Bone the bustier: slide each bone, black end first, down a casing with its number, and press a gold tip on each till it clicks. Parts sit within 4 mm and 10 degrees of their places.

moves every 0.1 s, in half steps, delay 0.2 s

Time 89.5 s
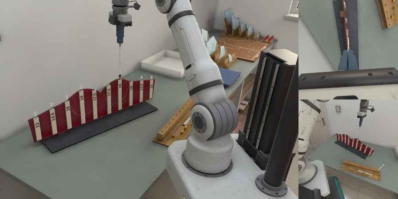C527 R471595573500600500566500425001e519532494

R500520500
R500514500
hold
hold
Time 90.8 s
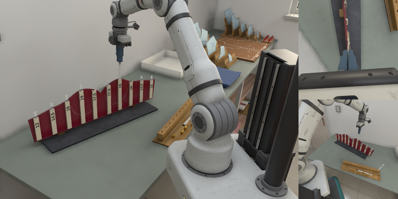C527 R470620574500600500566500425001e517536498

R501558498
R500540500
R501522498
R501510498
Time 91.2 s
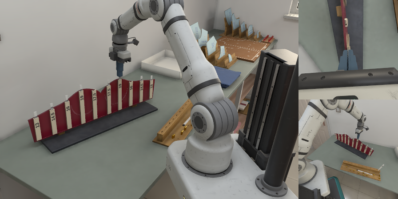C527 R470636574500600500566500425001e514540501

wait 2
R501504498500500500510
R501502498500500500509
hold
R500498500
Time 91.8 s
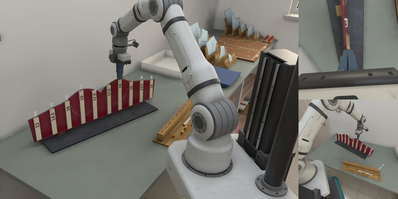C527 R470638574500600500566501425001e514541502

hold
R500494500500500500512
R500472500
R508450503
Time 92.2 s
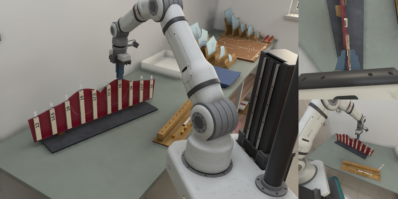C527 R470638574500600500566500425010e514541502

R537454515500496500500
R570472529500492500500
R595492538500488500500
R603502539500488500500
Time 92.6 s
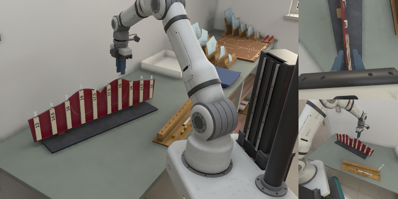C527 R473630575500600500567500426022e517538500

R605506540500488500500
R606506542501488498500
R606508542501488498500
R604508542501488498500
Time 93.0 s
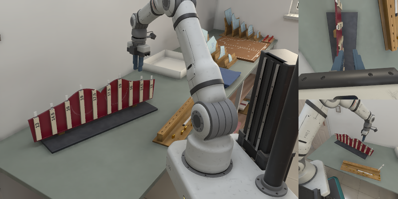C527 R494630583499600500573501432022e526537503

R604506542500488500500
R604506542500488500500
R604508542500488500500
R604508542501488498500
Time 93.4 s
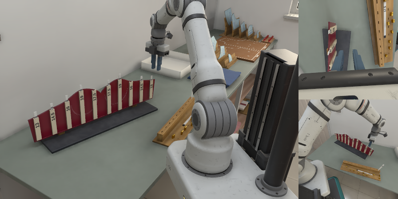C527 R516631592500600500579500439022e536538508

R605508540501488498500
R605508540501488498500
R600506540500488500500
R589506536500488500500
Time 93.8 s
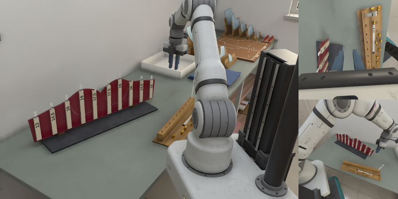C527 R539633600500600500584500446022e546543514

R565504526
R540502514503496499500
R517500506
hold
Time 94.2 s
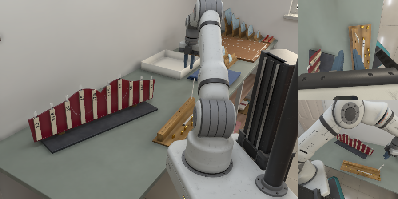C527 R557634607499600499588500453022e555549519

hold
hold
R511520493
R524540485
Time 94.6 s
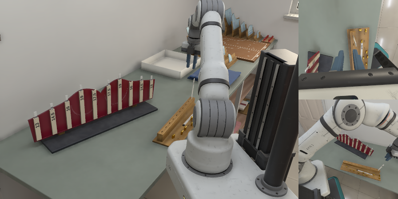C527 R560634608500600500589500454022e556549520

R529550485
R521548488
R511546493
R503542497
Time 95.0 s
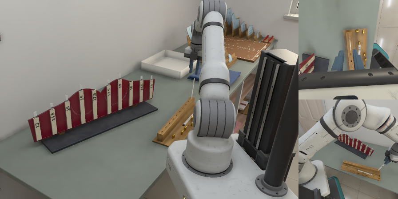C527 R564642606500600500589500453022e557550520

R500538500
R500534500
R500522500
R501508498
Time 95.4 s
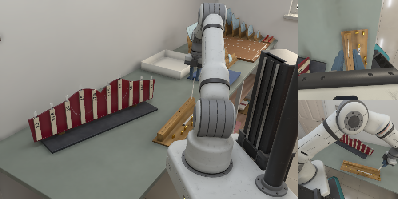C527 R565651605500600500589500454022e558552522

hold
R500498500500500500478
hold
hold
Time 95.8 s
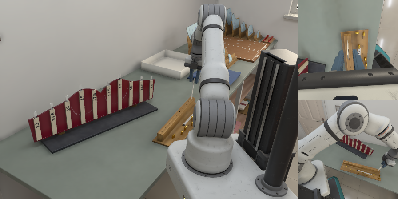C527 R565653605500600500589500454022e558553523

hold
hold
hold
hold
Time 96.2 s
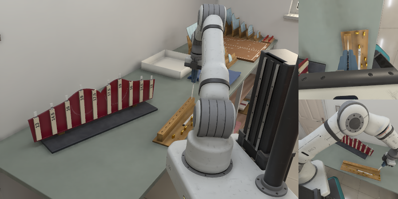C527 R565653605500600500589500454001e558553523

hold
R500476500
R500450500
R500424500
R494414498
R476414491498502499500
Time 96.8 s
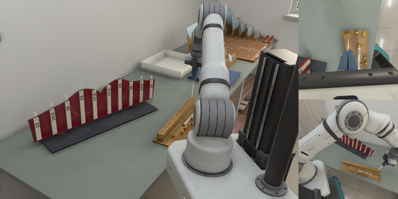C527 R565648605500600500589500454001e558551521

R452424479498506499500
R428442470500508500500
R412458462500510500500
R406466460500512500500
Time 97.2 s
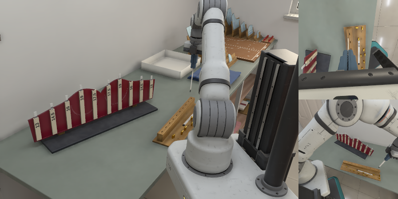C527 R560631603500600500588500452001e556544515

R404468459499512502500
R404468459499512502500
R406468460498512499500
R405466462498512499500
